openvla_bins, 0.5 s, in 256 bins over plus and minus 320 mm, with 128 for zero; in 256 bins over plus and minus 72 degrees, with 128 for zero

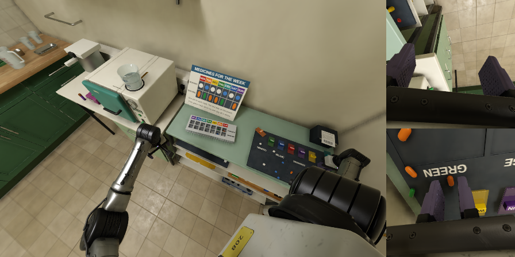R 781 232 775, 0 50 87, -92 -34 20, 23. L -180 107 674, 0 50 87, -74 58 -34, 94. Base. Camera 1714, 0 -50 -87

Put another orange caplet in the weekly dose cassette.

128 132 135 128 128 127 61 128 128 128 128 128 128 255 128 128 128
